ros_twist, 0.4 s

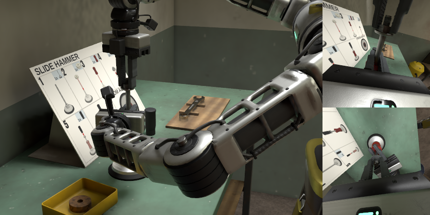R 500 -4 245, 0 1 -100, -95 32 0, 20. L 501 -22 167, 8 -100 -3, -100 -8 0, 12. Base. Camera 176 963 546, 22 -91 -34, -97 -24 -1

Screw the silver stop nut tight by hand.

right_twist: {linear: {x: -0.001, y: 0.001, z: -0.001}, angular: {x: 0.00, y: 0.00, z: 0.08}}
right_gripper: {position: 0.041}
left_twist: {linear: {x: 0.000, y: 0.000, z: 0.000}, angular: {x: 0.00, y: 0.00, z: 0.00}}
left_gripper: {position: 0.000}
cmd_vel: {linear: {x: 0.000, y: 0.000}, angular: {z: 0.000}}
